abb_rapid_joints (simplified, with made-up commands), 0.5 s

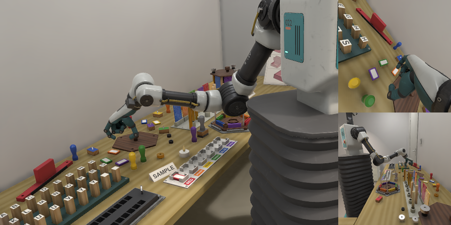R joints 12 28 95 11 -73 24, 496 -437 74, -3 -4 -100, 92 -38 -1, 33, tips 16 13 110, 16 80 110, 6 43 74, -9 40 66, -21 39 59. Torso joints 385. Base. Camera 495 740 546, -14 -94 -32, -98 18 -10
MoveAbsJ [12.4,28.3,95.0,11.2,-73.4,24.1], v10, fine, tool0;
g_MoveTo 33.1;
Set_thumb [15.5,13.5,109.5];
Set_index [15.5,79.9,110.3];
Set_middle [6.2,43.4,74.2];
Set_ring [-9.4,39.9,65.5];
Set_little [-20.9,39.3,59.3];
Set_torso [384.6];
Set_base [0.0,0.0,0.0];

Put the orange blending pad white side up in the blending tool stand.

MoveAbsJ [23.6,25.5,70.2,2.3,-63.7,36.6], v200, fine, tool0;
Set_thumb [15.5,13.4,109.6];
Set_index [15.5,80.0,110.4];
Set_middle [6.2,43.4,74.3];
Set_ring [-9.5,39.9,65.5];
Set_little [-20.7,39.3,59.2];
Set_base [0.1,0.0,0.0];
